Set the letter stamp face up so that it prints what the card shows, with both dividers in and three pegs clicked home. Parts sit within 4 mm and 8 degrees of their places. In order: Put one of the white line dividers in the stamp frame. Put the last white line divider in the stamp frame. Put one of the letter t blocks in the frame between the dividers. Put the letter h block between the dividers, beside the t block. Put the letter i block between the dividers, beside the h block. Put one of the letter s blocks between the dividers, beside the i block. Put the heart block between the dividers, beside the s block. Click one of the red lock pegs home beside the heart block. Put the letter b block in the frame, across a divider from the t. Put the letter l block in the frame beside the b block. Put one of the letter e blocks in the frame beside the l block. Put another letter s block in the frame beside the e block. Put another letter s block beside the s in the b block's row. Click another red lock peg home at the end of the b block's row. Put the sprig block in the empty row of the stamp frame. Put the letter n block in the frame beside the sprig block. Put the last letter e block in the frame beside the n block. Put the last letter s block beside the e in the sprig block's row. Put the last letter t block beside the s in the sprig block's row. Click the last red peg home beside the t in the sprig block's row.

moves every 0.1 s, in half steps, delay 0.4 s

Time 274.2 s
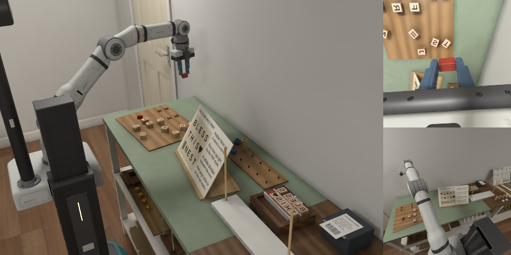C528 R474671727500600500582499557029e401616669

B465500495
B460500494
B455500493
B451500493
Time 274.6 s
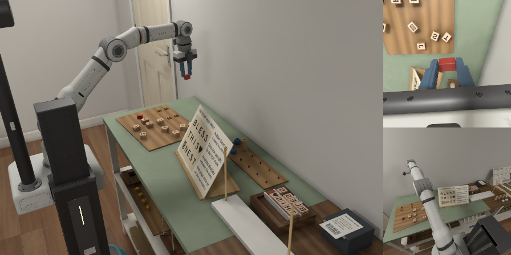C528 R478671720500600500582499557029e404616663

B447500492
B444500492
B442500491
B441501491
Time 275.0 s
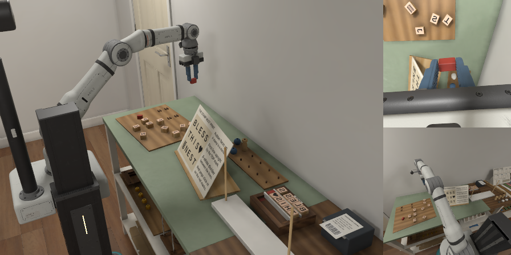C528 R485671707500600500582499557029e411616649

B440501490
B440501491
B440501491
B441501492
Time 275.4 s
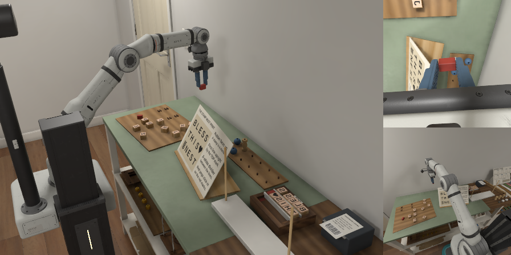C528 R495671685500600500583499556029e421616629

B444501493
B447501493
B449502494
B453502495
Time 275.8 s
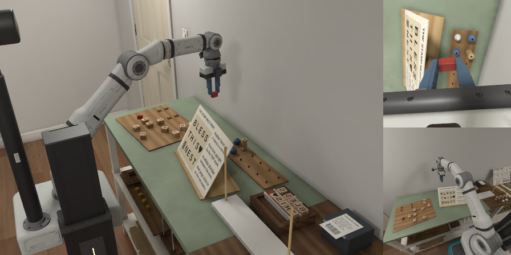C528 R510671658500600500584499554029e433616606

B457502497
B462502499
B467502501
B474502503
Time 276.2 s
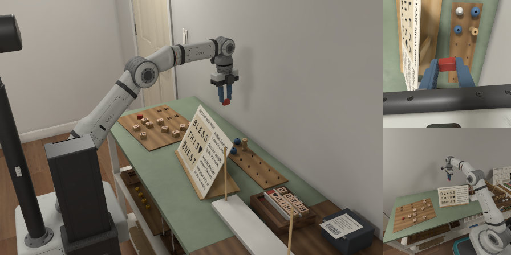C528 R521671636500600500585499553029e443616585

B479502503
B485502504
B492502503
hold
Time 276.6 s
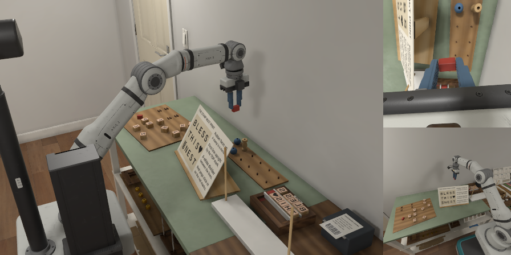C528 R528671621500600501586499552029e451616570

hold
hold
hold
hold
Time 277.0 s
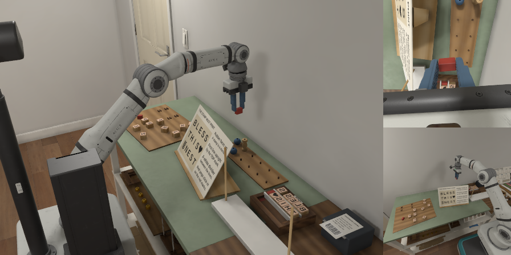C528 R530671616500600501586499552029e453616564

hold
R511516484500502500500 B500500500
R524536463
R540560440500504500500
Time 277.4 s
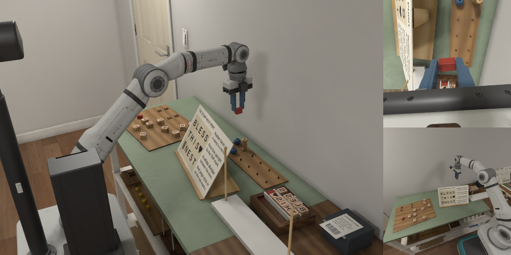C528 R530671616500600500586499552029e453616564

R550574426500506500500
R555584419500508500500
R556586417500508500500
R556586417500508500500
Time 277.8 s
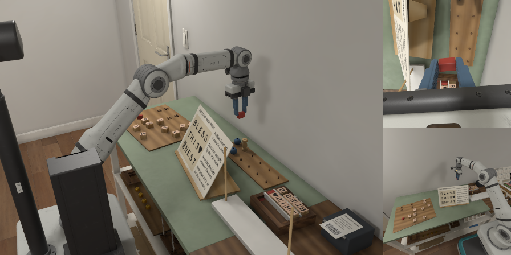C528 R533676612500600500586500551029e454616562

R556586417500506498500
R556586417498506498500
R556584417498508500500
R556584417500508500500
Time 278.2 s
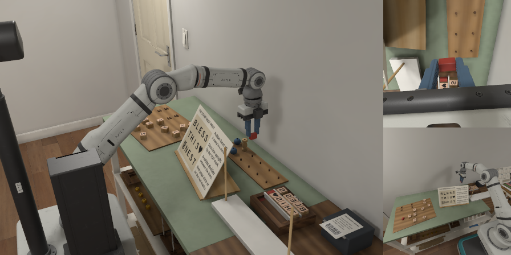C528 R544693595500600501589500546029e461619556

R555582419500506498500
R543566433500506498500
R530548454
R516536477
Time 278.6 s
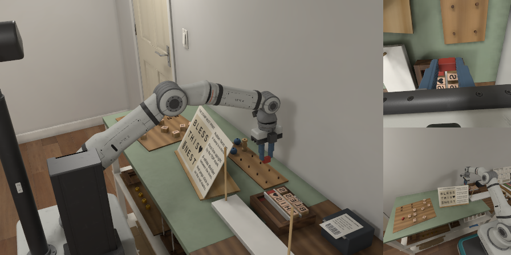C528 R556710579500600500591500541029e470627549

R505530493
R500516500
hold
R500500500
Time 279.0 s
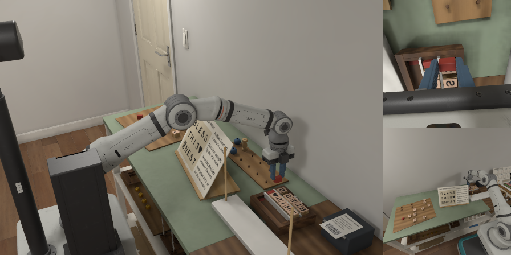C528 R564723566500600500592500539029e477637544

hold
hold
hold
hold
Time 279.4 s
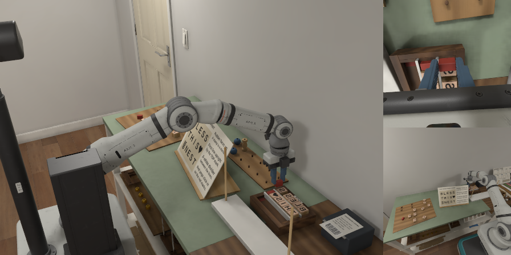C528 R564726566501600500592499539029e478639543

R500504500
R500508502498500500500
R500512502
R501512504
R502510500
R501510496
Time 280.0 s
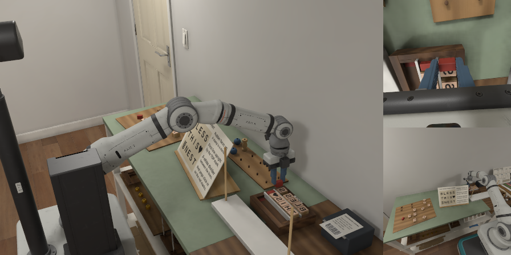C528 R564726566500600500592500539029e478639543

R503506491
R504504489
R504500489
R504502489
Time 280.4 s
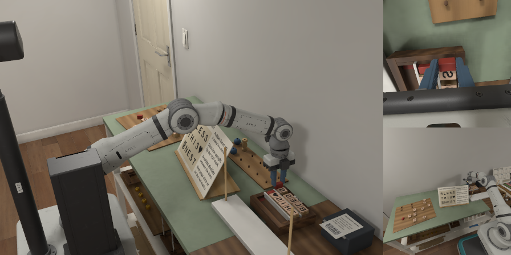C528 R564729567500600499592500539029e479641544

R504500489
R504500491
R502500498
R500504502
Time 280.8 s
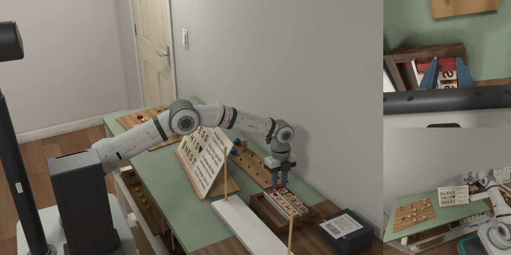C528 R565730564500600499592500538029e479642543

R498508502
R500510500
R500508500
hold
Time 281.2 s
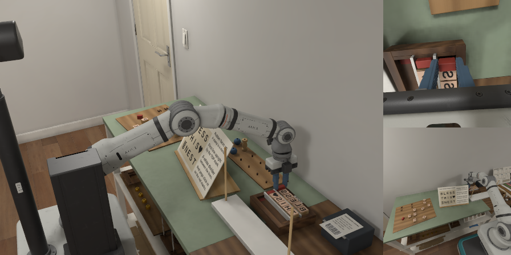C528 R566730563500600499592500539029e480642542

hold
hold
R500498500500500500510
R500500500500500500505
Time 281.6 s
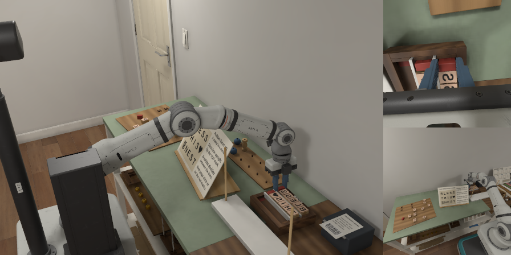C528 R566732563500600499592500539029e480643542

hold
R498500500
R498496500
R500490500
R500486500502500500500
hold
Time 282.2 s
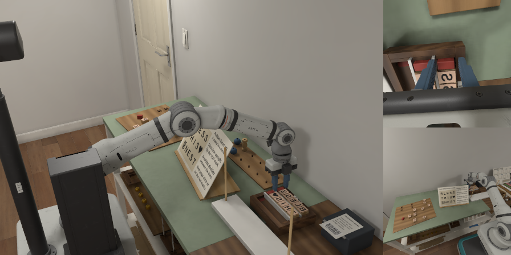C528 R566732563500600499592500539038e480643542

hold
R500500502
R500500502
R500500500500500502466
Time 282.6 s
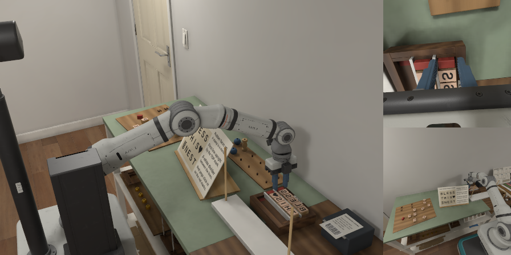C528 R566730563500600500592500539034e480642542

hold
R500500500
hold
hold
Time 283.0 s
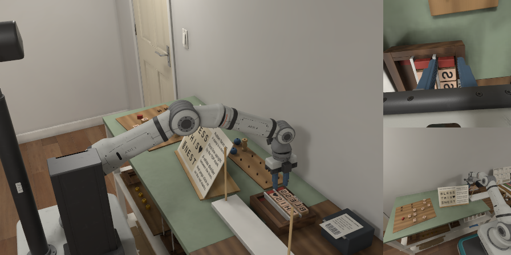C528 R566729563501600500592499539034e479642542

hold
hold
R500502500
R500508500
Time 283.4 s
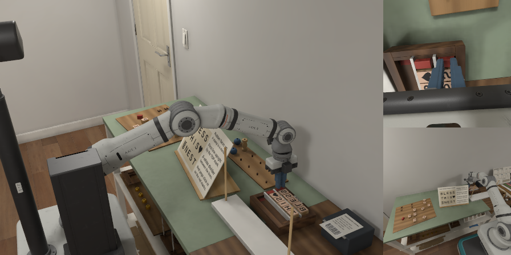C528 R565730563500600500592500539006e480642542

R500512498
R498514498
R498514500
R500520500
